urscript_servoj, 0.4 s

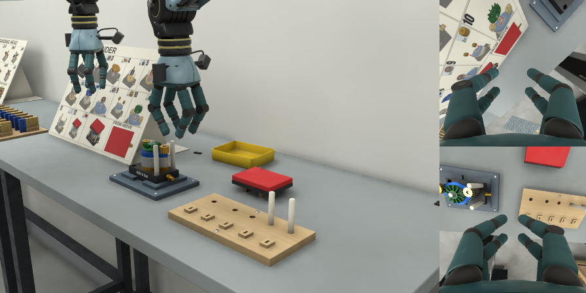R joints 77 55 -109 126 -115 72 -22, 342 -181 1037, 1 -2 -100, 14 -99 2, 16, tips 19 -16 131, 19 17 131, -19 17 131, -19 -17 131. L joints 80 57 -104 122 -107 74 -74, 374 191 1069, 0 0 -100, -79 -61 0, 44, tips 19 30 131, 19 -30 131, -19 -31 131, -19 30 131. Torso joints 929. Base. Camera -198 -835 1258, 67 68 -29, 71 -70 -1
servoj([1.3432, 0.9650, -1.9009, 2.1942, -2.0146, 1.2553, -0.3814]) # right
rq_move(217) # right
set_thumb([0.019, -0.016, 0.131]) # right
set_index([0.019, 0.017, 0.131]) # right
set_middle([-0.019, 0.017, 0.131]) # right
set_ring([-0.019, -0.017, 0.131]) # right
servoj([1.3921, 0.9972, -1.8097, 2.1377, -1.8722, 1.2967, -1.2923]) # left
rq_move(154) # left
set_thumb([0.019, 0.030, 0.131]) # left
set_index([0.019, -0.030, 0.131]) # left
set_middle([-0.019, -0.031, 0.131]) # left
set_ring([-0.019, 0.030, 0.131]) # left
set_torso([0.929])
set_base([0.000, 0.000, 0.0000])

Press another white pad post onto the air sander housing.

servoj([1.3054, 1.3578, -1.8495, 2.1022, -1.9195, 1.1538, -0.1967]) # right
servoj([1.3920, 0.9955, -1.8097, 2.1352, -1.8719, 1.2973, -1.2931]) # left
rq_move(155) # left
set_base([0.000, 0.000, -0.0001])
